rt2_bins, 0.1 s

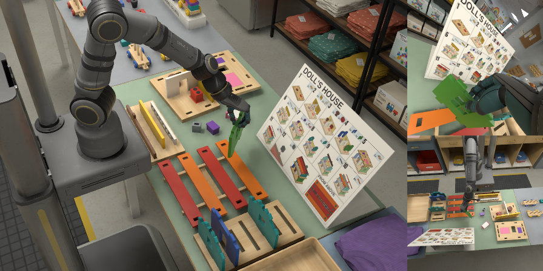R 451 -121 167, -1 0 -100, 71 -71 -1, 5, tips 13 30 105, 20 48 105, 5 48 106. Base. Camera -93 -981 1103, 32 64 -70, 90 -44 0

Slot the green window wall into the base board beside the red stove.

0 128 150 128 128 128 112 255 128 128 128 128 128 128 128 128 128 128 128 128
